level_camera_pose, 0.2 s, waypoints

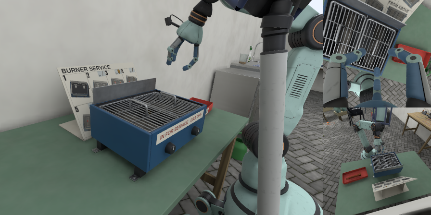R 65 83 707, -30 93 21, 70 7 71, 60, tips 0 -38 147, 33 19 147, -33 19 147. Base. Camera 1173, 3 36 93, 100 -10 0
R516521427470593521570507571060t500500500i500500500m500500500 B500500500

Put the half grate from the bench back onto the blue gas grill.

done
